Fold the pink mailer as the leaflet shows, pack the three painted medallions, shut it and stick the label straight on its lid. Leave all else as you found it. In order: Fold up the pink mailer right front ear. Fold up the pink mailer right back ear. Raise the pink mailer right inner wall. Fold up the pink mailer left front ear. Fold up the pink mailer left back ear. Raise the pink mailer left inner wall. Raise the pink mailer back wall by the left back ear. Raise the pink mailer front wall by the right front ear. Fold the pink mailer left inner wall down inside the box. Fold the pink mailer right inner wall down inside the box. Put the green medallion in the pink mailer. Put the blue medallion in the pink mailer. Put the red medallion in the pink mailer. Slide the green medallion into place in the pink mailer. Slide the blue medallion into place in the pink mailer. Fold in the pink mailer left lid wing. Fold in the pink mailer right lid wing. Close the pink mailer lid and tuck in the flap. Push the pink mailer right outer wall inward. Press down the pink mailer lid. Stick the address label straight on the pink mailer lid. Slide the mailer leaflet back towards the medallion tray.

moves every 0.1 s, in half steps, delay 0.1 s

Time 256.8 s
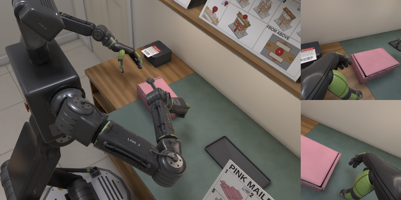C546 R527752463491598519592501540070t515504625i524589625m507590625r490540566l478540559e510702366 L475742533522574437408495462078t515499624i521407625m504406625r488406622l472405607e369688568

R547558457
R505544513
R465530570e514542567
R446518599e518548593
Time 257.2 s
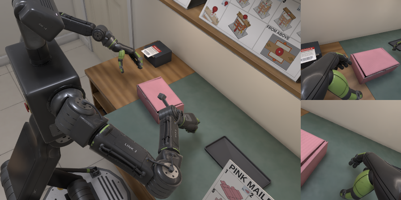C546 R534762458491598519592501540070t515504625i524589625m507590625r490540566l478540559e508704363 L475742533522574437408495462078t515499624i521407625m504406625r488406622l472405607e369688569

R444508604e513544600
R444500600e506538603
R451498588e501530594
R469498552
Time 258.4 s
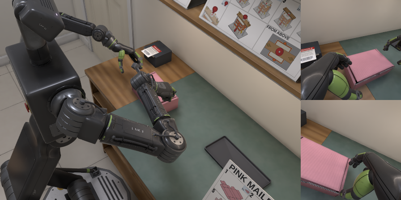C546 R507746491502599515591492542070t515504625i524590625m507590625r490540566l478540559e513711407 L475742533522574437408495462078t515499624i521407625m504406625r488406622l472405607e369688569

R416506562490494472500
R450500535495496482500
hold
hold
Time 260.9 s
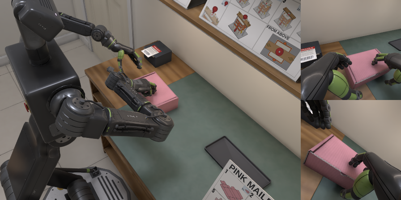C546 R492757502518598510585479548071t515504625i524589625m506591624r490540566l478540559e507716422 L475742533522574437408495462078t515499624i521407625m504406625r488406622l472405607e369688568

hold
Rm500497502
R500502496t500505500i500493500m500493501 L500498500503500499500t500494500i500506500m500506500r500506500l500505502
R505474493496492505500t500511500i500487500m500488501 L501498513513494495500t500488500i500512500m500512500r500512500l500511502
R514446493495484507500t500511500i500488500 L502498529524486489500t500488500i500512500m500512500r500512500l500511502
R523446492496476505500t500510500i500488500m500488500 L503496534531484483500t500489500i500512500m500512500r500512500l500512500
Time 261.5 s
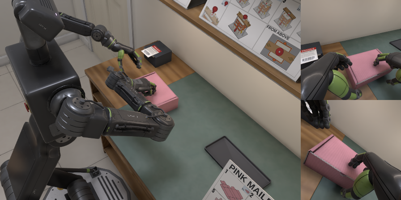C546 R493753502517598509584481552055t515511625i524580625m506582626r490540566l478540559e509713421 L475743536526577442409500459061t515491624i521415625m504415625r488415622l473414609e367687568

R527472488494468504500t500509500i500488500m500487500 L501496533534484482500t500490500i500512500m500512500r500512500l500511500
R532486488493466506500t500509500i500489500m500487500e532462446 L501498533533484484500t500491500i500512500m500512500r500512500l500511500
R533488488495464507500t500510500i500495500m500494500 L505498535533484484500t500491500i500505500m500505500r500505500l500505500
R533488488496464505500t500501500i499498500m500498499 L506498537533484484500t500497500i500504500m500505500r500504500l500504500
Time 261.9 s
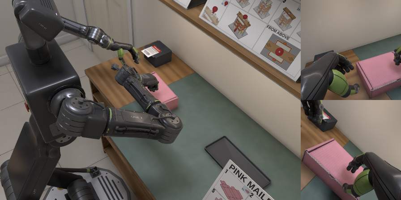C546 R499747500511599508570487570029t515522625i524566625m506567626r490540566l478540559e516705410 L476743545541584466415522451035t515479624i521430626m504430625r488429622l472427609e363689567

R533490488494464504500t501509498i499494499m500494498r500501498l501500499 L505498535531484483500t500497500
R533488488494464504500t500503499i500499500m500498499r500501500l500499500 L503496534532484481500m500501500
R532488488493464506500t501511498i500496499m500495499r500500499l500500499 L503498534534484482500t500492498i500505499m500501499
R532488488493466506500t500500501i500502501m500501501r500500501l500500501 L504498532533484484500t500497500i500502500m500501500
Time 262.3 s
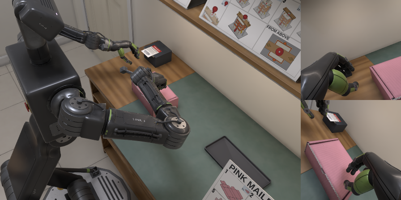C546 R505746498506600505551492586019t516529624i523562625m506563624r490541565l479539559e518700402 L477743552553584488424541450029t515476625i521432626m504432625r488432622l473430609e362693565

R533488488496466505500t500503500i500498500m500498500r499500500l501500500 L504500532533484484500t500494499i500503499m500502500
R533490488496464505500t499497501i500502501m500502501r500500501l500500501 L505500533533484484500t500502501i500498501m500500501
R531490489494466504500i500501500e508466486 L505500533533484484500i500498500
R518492493497480503500i500502500 L504502532533486484500m500499500
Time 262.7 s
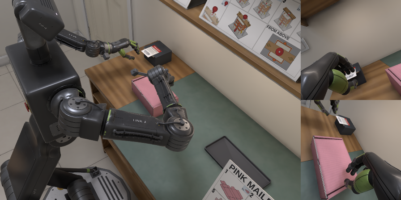C546 R512744496501600502527498596016t515532624i524562625m506562625r490540566l479539559e520694396 L479744561562577515436561454021t515471624i521435625m504433625r488432622l473430609e362700563

L503502534531486483500
R499500497500498500500t500499500 L503502534531484483500
L504502530531484485500e520536489
L504500517519492491500e516520494
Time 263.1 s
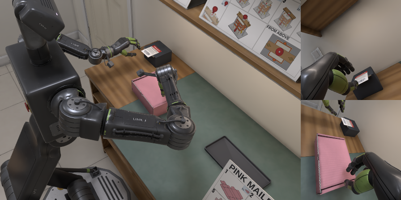C546 R515743495500600500518500598020t515530624i524564625m506564625r490540566l478539560e521691396 L480745571568560541451580465025t515473625i521433625m504433625r488432622l473430609e366710560

L502496505508498497500
L499498497
hold
hold
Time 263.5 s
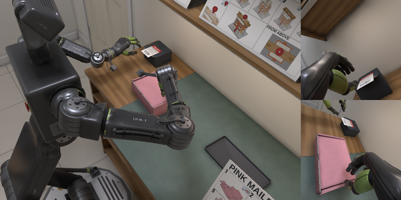C546 R515743495500600500518500598020t515529624i524564625m506564625r490540566l478539560e521691396 L481745573569556546454583469025t515473625i521433625m504433625r488432622l473430609e366711559

hold
R500498496
R500496496 L501496498
hold
hold
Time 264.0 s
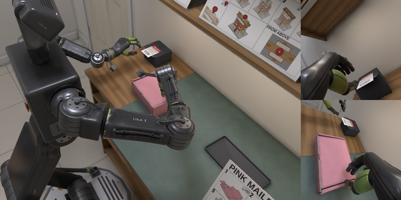C546 R515743495500600500518500598020t515529624i524564625m506564625r490540566l478539560e521690395 L481744573569556546454583469025t515473625i521433625m504433625r488432622l473430609e366711560

hold
R506500501500484500500 L510540502502500496500
R515502505500468500500 L522576510504502495500
R519504506500462500500 L533566514503502497500
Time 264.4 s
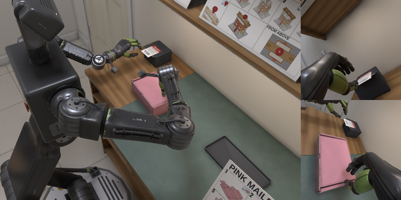C546 R516743495500600499506501600020t515529624i524564625m506564625r490540566l478539560e521690396 L483753574570554547455584470025t515473625i521433625m504433625r488432622l473430609e369717557

R519504506498462499500 L538530523
R519502506499462497500 L538508523501500498500
R515500506501464498500 L531500518
R508500501500478500500 L518496510
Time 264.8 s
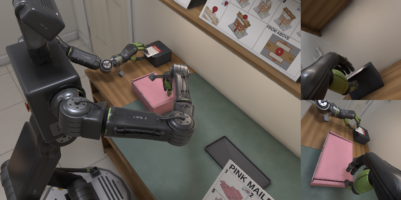C546 R520744497500600499478502598020t515529624i524564625m506564625r490540566l478539560e521691400 L491757579571553547456585471025t515473625i521433625m504433625r488432622l473430609e377722555

R503500499500492500500
R499498497
hold
hold
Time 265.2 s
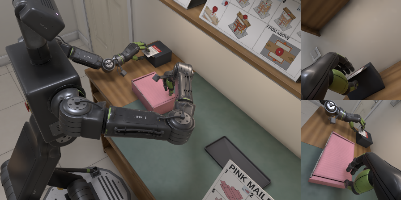C546 R521744497500600498475502597020t515529624i524564625m506564625r490540566l478539560e521691401 L492757579571553547456585471025t515473625i521433625m504433625r488432622l473430609e377722555

hold
Lt500494500i500504500m500505500r500505500l500505500
hold
Li500504500m500505500r500505500l500506500
Lt500495500i500504500m500505500r500505500l500506500
Lt500495500i500504500m500505500r500505500l500506500
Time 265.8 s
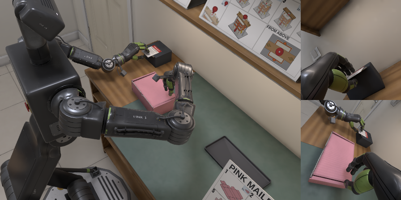C546 R521744497500600498475502597020t515529624i524564625m506564625r490540566l478539560e521691401 L492757580571553547456585471015t515468625i521437625m504438625r488437622l473436609e377722555

Lt500495500i500504500m500505500r500505500l500506500
Lt500495500i500504500m500505500r500505500l500506500
Lt500495500i500505500m500505500r500505500l500506500
Lt500495500i500505500m500505500r500505500
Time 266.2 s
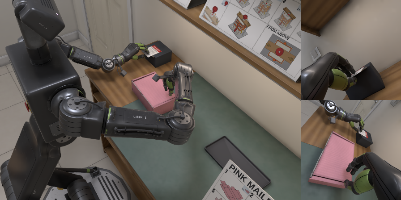C546 R521744497500600498475502597020t515529624i524564625m506564625r490540566l478539560e521691401 L492757579571553547456585471004t515462625i521442625m504444626r488444622l472444610e377722555

Lt500500499i500505500m500500499r500505500
L498498499t500495498i500501499m500502498r500505500l500503500
Lt501488496i500504498m500504498r500502499
Lt501481494i499507497m500505499r500503499
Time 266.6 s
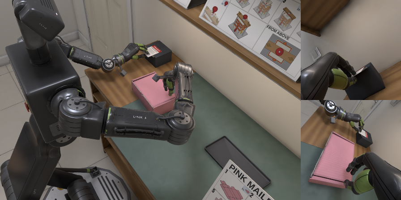C546 R521744497500600498475502597020t515529624i524564625m506564625r490540566l478539560e521691401 L492757579571553547456585471001t515461625i521445625m504445625r487448623l472448610e377722555

Lt502480493i499508497m501505498r501504498
L498492499t502484494i499509497m501506498
L499476497m501507497r501506497e498486510
L497454497e493476517
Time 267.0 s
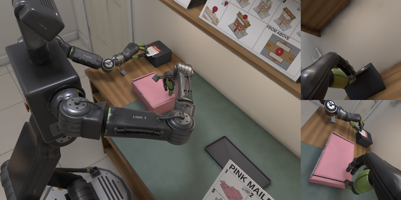C546 R521744497500600498475502597020t515529624i524564625m506564625r490540566l478539560e521691401 L492756579571553547456585471000t515457624i521446625m504446626r487447622l472449610e377721556

L495432496t501485494i500509496m500505498r500504498
L493424482r500499500
L489426456
L484446427500502500500
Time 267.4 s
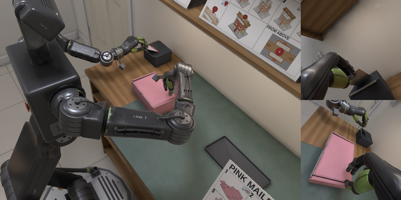C546 R521744497500600498475502597020t515529624i524564625m506564625r490540566l478539560e521691401 L491742577571553547456585471000t516456624i521445625m504446626r488451620l472449610e373715559

L479470408500504500500
L475488397500506500500e494508493
L475492393
L476492394500504500500
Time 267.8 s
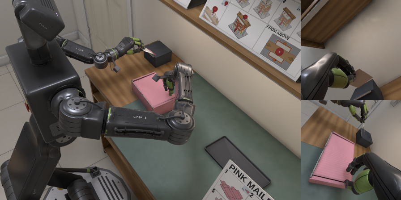C546 R521744497500600498475502597020t515529624i524564625m506564625r490540566l478539560e521691401 L487736560572553545455585472000t516456624i522445625m504446626r488450620l472449610e371715559

L476494394500506500500
L484496395
L500500395500504500500e534556462
L525506402t501487495m500506497e555564454
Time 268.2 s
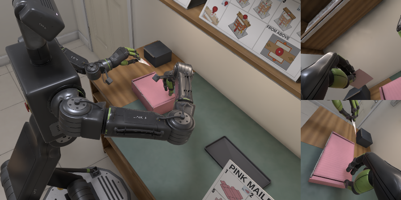C546 R521744497500600498475502597020t515529624i524564625m506564625r490540566l478539560e521691401 L482735534573553543454585473000t516456624i522445625m504446626r488450620l472449610e374727551

L552512411e572566444
L568516418e583562436
L572518420e583552434
L554514436e564534447
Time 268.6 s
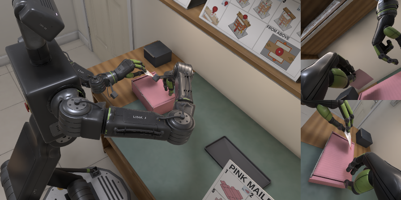C546 R521744497500600498475502597020t515529624i524564625m506564625r490540566l478539560e521691401 L494738516574553542454585474000t516456624i522445625m504446626r488450620l472449610e391740537

L524504469
hold
hold
hold
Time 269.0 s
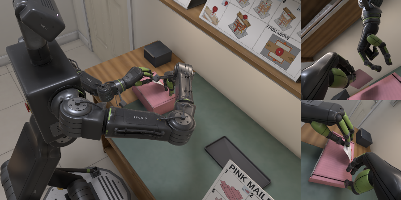C546 R521744497500600499475502597020t515529624i524564625m506564625r490540566l478539560e521691401 L499739509574553542454585474000t516456624i522445625m504446626r488450620l472449610e394742534

hold
hold
L497498501
hold
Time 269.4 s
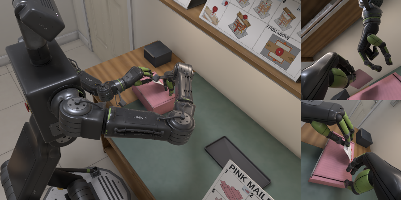C546 R521744497500600498475502597020t515529624i524564625m506564625r490540566l478539560e521691401 L499739510574553542454585474000t516456624i522445625m504446626r488450620l472449610e394742534

hold
hold
L495516496
L491532492500502500500
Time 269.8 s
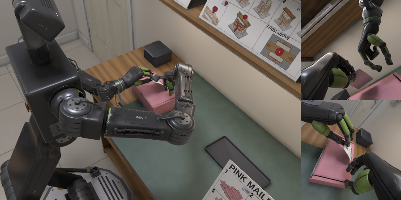C546 R521744497500600498475502597020t515529624i524564625m506564625r490540566l478539560e521691401 L499741510574553542454585474000t516456624i522445625m504446626r488450620l472449610e394742534

L485536489
L482534490
L484534491t500488495i499510496m501507496
L487534494
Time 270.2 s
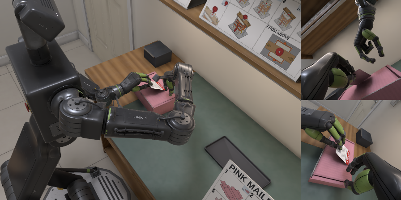C546 R521744497500600498475502597020t515529624i524564625m506564625r490540566l478539560e521691401 L496749508574553541454585474000t516456624i522446625m504446626r488450620l472449610e390743532

L493520497
hold
hold
hold
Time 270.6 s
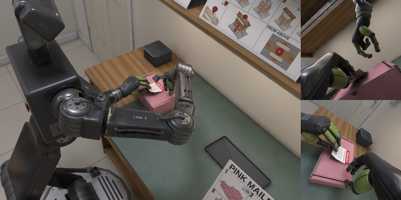C546 R521744497500600498475502597020t515529624i524564625m506564625r490540566l478539560e521691401 L495752507574553541454585474000t516456624i522446625m504446625r488450620l472449610e389743532

hold
R481508533 L498502499507502503500
R465518565 L500504500512502507500
R456522581e487508580
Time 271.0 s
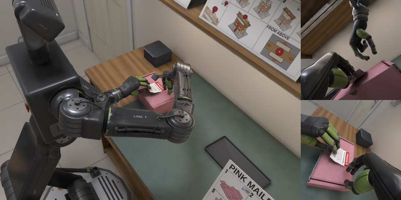C546 R517747504500600498475502597020t515529624i524564625m506564625r490540566l478539560e520693408 L495752507573553543451585479000t516456624i522446625m504446625r488450620l472449610e389743532

R459522578500502500500 L499500502504500502500e506496507
R470524554 L498498499
R484528526 L498498499500500500500
R495526507
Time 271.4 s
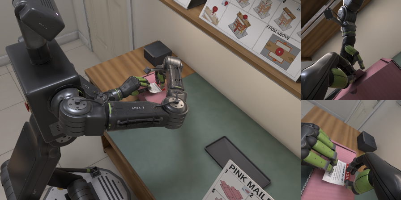C546 R512753516500600498476502597020t515529624i524564625m506564625r490540566l478539560e517695420 L495753508573553544451585480000t516456624i522446625m504447625r488450620l472449610e390743533

R497520501
R499516497
Rt500501500 L501498498499500502500
Rm501501500 L502496501491500511500
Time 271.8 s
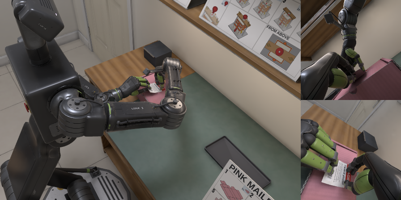C546 R511753517500600499476501597020t515528624i523563625m506563625r490540566l478539560e516696421 L495753508572553544450584480000t515457624i522446625m504447625r488450620l472449610e390743533

Rt500502500 L502494501480500522500
Ri500502501 L504494502475498526500
Rt500503500i500503501m500502501 L503494503477498527500
L503494503479500528500e522494510
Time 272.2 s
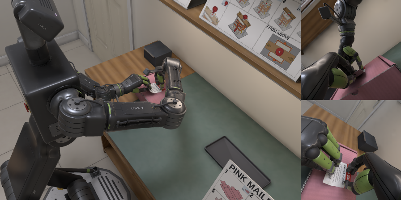C546 R511754517500600499476501597020t515528625i523563625m507564625r490540566l478539560e516696421 L495752508561571534437570467000t515457624i522446625m504446625r488450620l472449610e392742533

Ri501503501 L505496504481500529500
Rt500503500i501503501m500502501 L506496502480500531500
L507496503482498531500
Rt500503500i501504501 L507496503482500531500e541488505
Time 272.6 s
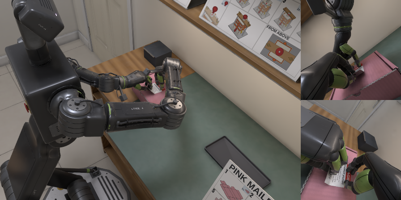C546 R511753517500600499476501597020t515528625i524563625m507564625r490540566l478539560e516696421 L496752508543587524423549459000t515457624i522446625m504446625r488450621l472449610e399741534

L507498503483500530500e541486507
Rt500503499 L504500502489500519500
R497516497i500504501 Lt501488496
hold
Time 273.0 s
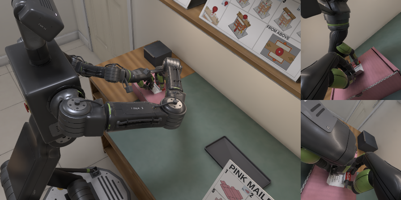C546 R511753517500600499476501597020t515529625i524563625m507564625r490540566l478539560e516696421 L497752509530594517417534456000t515457624i522446625m504446625r488450620l472449610e404739535

Rt499503499
Ri500505501m500502502 L498502499497500501500t501491497i499507497m500505498
R498514495498500499500m500503502 L500502500493500510500t500497499i500503499m500502499
L500502500489500519500t500501500i500499500m500499500r500499500l500499500
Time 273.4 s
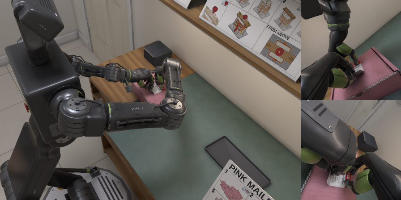C546 R511754517500600499476501597018t515531624i523563625m506563625r490540566l478539560e516696420 L497752509527595515416531455000t515457624i521446625m504446625r488450620l472449610e406739535

Ri501506501 L495502496488500523500t500503500i500497500m500497500r500496500l500496500
L488504493488500523500t500506500i500495500m500495500r500494500l500495500
R500514496m500504502 L482504490489500519500t500515501i500489500m500491500r500491500l500487500
Rt500500501i501506501 L480502487491500516500t499520501i499490499m500491499r500491501l500491500
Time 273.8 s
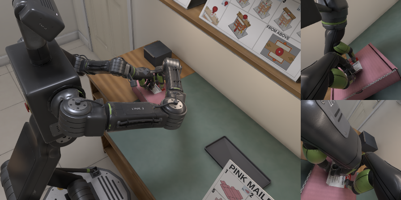C546 R511754517500600499476501597017t515531624i524564625m506563625r490540566l478539560e517696420 L496752508513599508413515453000t516455622i522440625m504440626r488445620l473445610e410738535

Rm500505502 L483500488493500510500t499522502i499492499m500493499r500492501
Rt500498500 Lt499506500i499500500m500498499r500495501l500495500
Rt500497500 Lt500498501i500503501m500502501
Rm500505502 Li500504501m500503501
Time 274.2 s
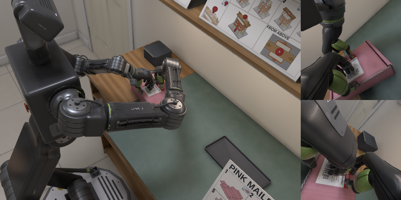C546 R511754517501600499476501597018t515532624i524566625m506563625r490540566l478539560e516696420 L493753507507600504412508453025t515473624i521433625m504433625r488436622l473434610e411738534

Rt500497501i501503502 Lt500498500r500499500
Rt500497501
Rt500496501 L487492516498500499500t500511500i500489500m500489500r500490500l500489500
L467480547496500498500t500519500i500481500m500483500r500483500l499483500
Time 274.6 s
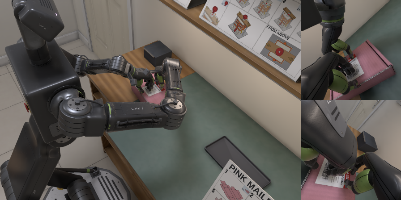C546 R511753517500600500476500597020t515529624i524564626m506565625r490540566l478539560e516696420 L492752508507600503412508453025t515473624i521433626m504433626r488433622l473430610e410738535

Ri500504501m500504502 L471480572487500499500m500484500l500484499e449478552
L501492583476500500500r500490500
L520508574474500500500
L520522550481500498500l500499500
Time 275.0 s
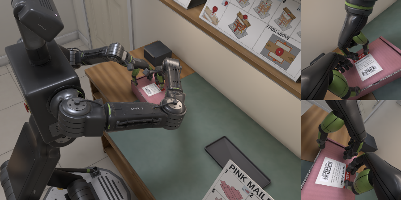C546 R511753517500600500476500597021t515528625i524564626m506565625r490540566l478539560e516696420 L491751523508599489412502452057t515489624i521417626m504417626r488417622l473414609e401734544

L509530524490500498500
L504530506
Rt500500501 L498524499m500499500
R501512494i500504500 L496522498m499497501
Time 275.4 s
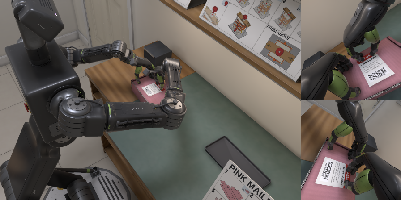C546 R511753517501600500476500597022t515528625i524565626m506565626r490540566l478539560e516696420 L493754526510598486412502452057t515490624i521416626m505420624r488417621l473414609e398734544

R493510491t500501500m501503501 Lm499496502r500498500
R480510485t500499500 Lm499495502
R469510480i500499500 Lr499497501
R464510478t501499500i500497500 Lm499493503
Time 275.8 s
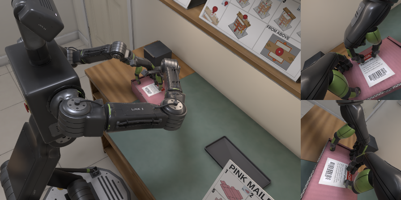C546 R508753515501600499476501597023t514529625i524568626m506566625r490540566l478539560e517696418 L493755527511598486412503452057t515490624i521416626m504420624r488418621l473414609e398734544

R464510478i500497500m501501502 Lm499492503
R467510477i500497499 Lm499492503r499496501
R467510477t501499499m500501501 Lm499491503
R466510479i500499500e504498486
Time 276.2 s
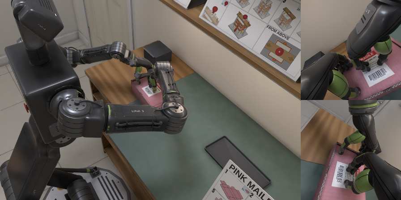C546 R501754511501600500476501597020t515529625i524564625m507564626r490540566l478539560e518696415 L493754526511598487412503452057t515490624i521416626m504419624r487417621l473414609e398734544

R468510479t500500499m500502501 Lm499490503r500496501
R468508479t500501500
R473508482 Lm499489503r500496501
Ri500501500
